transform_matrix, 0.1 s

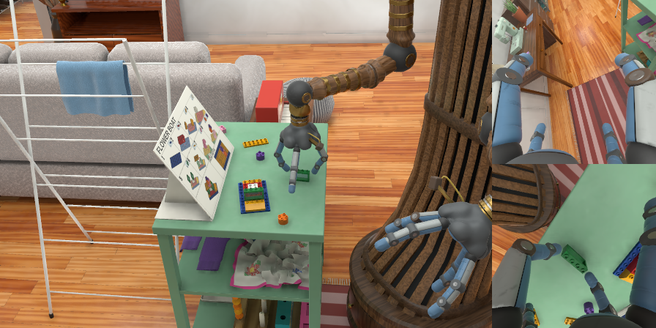R 439 -211 809, 0 1 -100, 74 -67 -1, 72, tips 0 -46 179, 145 0 158, 0 46 179, -146 0 158. L 589 491 1042, 71 -27 -65, -29 -95 8, 195, tips 0 110 179, 110 0 179, 0 -110 179, -110 0 179. Base. Camera 1195 1073 1869, -33 -75 -57, -90 44 -7
right matrix: 0.668 0.744 -0.001 0.439 0.744 -0.668 0.008 -0.211 0.006 -0.006 -1.000 0.809; gripper: 0.072; thumb: 0.000 -0.046 0.179; index: 0.145 0.000 0.158; middle: 0.000 0.046 0.179; ring: -0.146 0.000 0.158
left matrix: 0.643 -0.288 0.710 0.589 -0.134 -0.955 -0.266 0.491 0.754 0.076 -0.652 1.042; gripper: 0.195; thumb: 0.000 0.110 0.179; index: 0.110 0.000 0.179; middle: 0.000 -0.110 0.179; ring: -0.110 0.000 0.179
base: 0.000 0.000 0.000

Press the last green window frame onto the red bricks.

right matrix: 0.669 0.744 0.002 0.439 0.744 -0.669 0.009 -0.211 0.008 -0.004 -1.000 0.803; gripper: 0.073; thumb: 0.000 -0.045 0.179
left matrix: 0.643 -0.288 0.710 0.589 -0.133 -0.955 -0.267 0.491 0.754 0.077 -0.652 1.042
